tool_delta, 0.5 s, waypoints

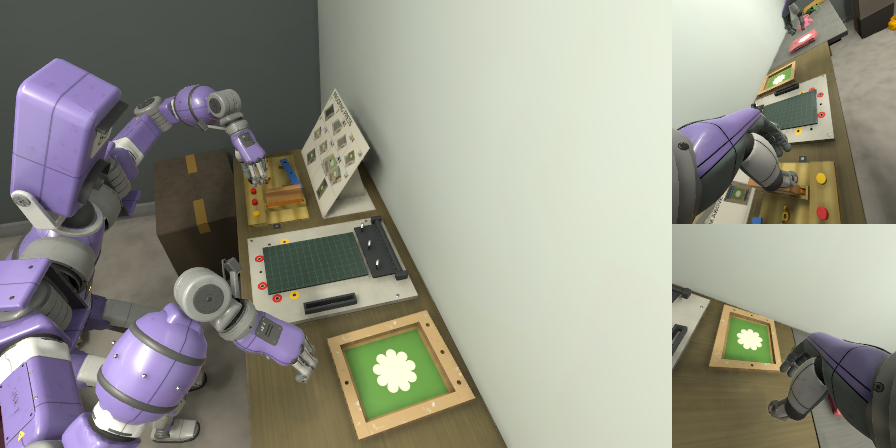R -89 632 284, 0 100 0, 97 0 -23, 46, tips 15 16 124, 21 77 125, 4 78 126, -12 79 122. L -250 660 849, 0 100 0, -68 0 73, 30, tips 15 -24 124, 24 -68 125, 6 -69 125, -10 -40 66. Base. Camera 822, 0 71 71, 100 0 0

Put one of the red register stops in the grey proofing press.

R483522500500500508501t500499500i500500500m500500500r500499500 L492529555500500551499t500499500i500500500m500500500r500499500 B500500500
